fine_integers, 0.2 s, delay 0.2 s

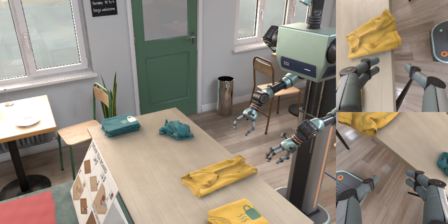R 291 -206 85, 61 4 -80, 51 -78 35, 58, tips 0 -38 145, 12 38 146, -12 38 146. L 370 140 101, 45 -37 -81, -84 14 -52, 55, tips 0 37 145, 12 -36 147, -12 -36 147. Base. Camera 1449 1080 1035, -41 -80 -43, -88 47 -4
29133,-20573,8486,26597,9455,9181,5843,0,-3780,14545,1151,3758,14645,-1152,3787,14646,37039,13994,10069,-17687,22674,-8997,5509,0,3662,14539,1152,-3550,14696,-1152,-3564,14686,0,0,0

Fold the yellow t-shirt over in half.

30355,-18220,7259,23955,12195,11304,5599,0,-3754,14542,1152,3556,14645,-1152,3591,14646,36106,12836,8165,-16332,22155,-10899,5528,0,3688,14542,1151,-3582,14700,-1151,-3586,14689,-6,-1,0
